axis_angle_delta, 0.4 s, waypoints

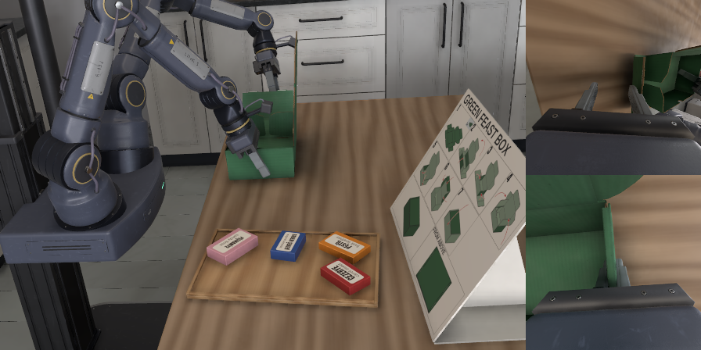R 456 0 22, 41 0 -91, 1 -100 0, 9. L 460 407 70, 18 -55 -82, -10 -84 54, 55. Base. Camera 616 -1375 699, -11 89 -45, 99 8 -8

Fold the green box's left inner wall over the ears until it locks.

right position: 0.1 -0.1 -0.3; rotation: -0.21 -0.97 -0.10 0.7; gripper: 0.4
left position: 0.1 -4.2 1.6; rotation: 1.00 0.00 0.08 2.2
base: 0.0 0.0 0.0
